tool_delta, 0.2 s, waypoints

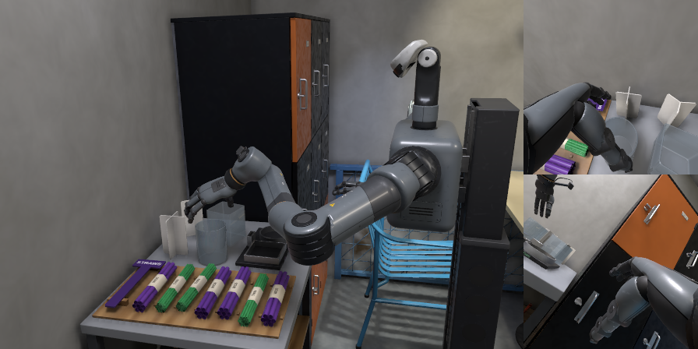R 285 601 1513, -75 62 24, -59 -78 20, 96, tips 17 -13 122, 29 106 123, 6 107 125, -18 107 121. L -172 486 1232, -17 85 50, 95 0 32, 96, tips 17 17 119, 30 -110 122, 6 -111 122, -18 -111 119. Base. Camera 663, -1 30 95, 100 4 0

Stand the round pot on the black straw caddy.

R500500500t500500500 L494502522496497497500t500500500i500500500r500500500 B500500500
